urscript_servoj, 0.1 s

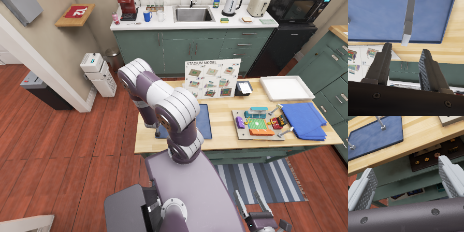R joints 31 54 23 139 -85 -63 153, 250 -87 194, 29 87 -39, 90 -38 -19, 94. L joints 114 15 61 113 -57 -43 -12, 64 460 144, 43 47 -77, -74 67 -1, 43. Torso joints 840. Base. Head 67 60. Camera -51 45 864, 20 47 -86, 92 -38 1
servoj([0.5395, 0.9446, 0.4034, 2.4247, -1.4883, -1.1082, 2.6621]) # right
rq_move(0) # right
servoj([1.9923, 0.2672, 1.0562, 1.9767, -0.9987, -0.7467, -0.2038]) # left
rq_move(139) # left
set_torso([0.840])
set_base([0.000, 0.000, 0.0000])
set_head([1.1768, 1.0454])

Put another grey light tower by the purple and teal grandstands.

servoj([0.5379, 0.9443, 0.4037, 2.4252, -1.4868, -1.1092, 2.6618]) # right
servoj([1.9756, 0.3527, 1.1328, 1.8697, -0.9277, -0.7815, -0.2785]) # left
rq_move(184) # left
set_base([0.000, 0.000, -0.0001])
set_head([1.1747, 1.0457])
